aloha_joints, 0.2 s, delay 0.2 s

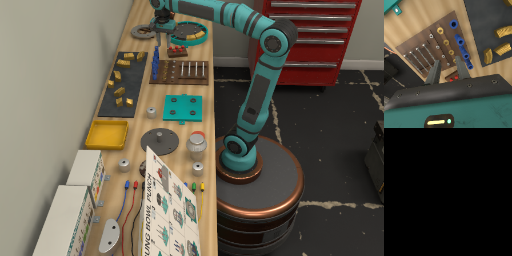R joints 15 -14 106 -1 88 73, 496 -119 167, 0 -1 -100, 100 3 0, 35. Camera -96 1352 1061, 22 -71 -67, -95 -30 1
[0.260, -0.245, 1.855, -0.014, 1.529, 1.277, 0.32]

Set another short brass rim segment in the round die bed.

[-0.033, -0.223, 1.838, -0.007, 1.531, 1.396, 0.32]
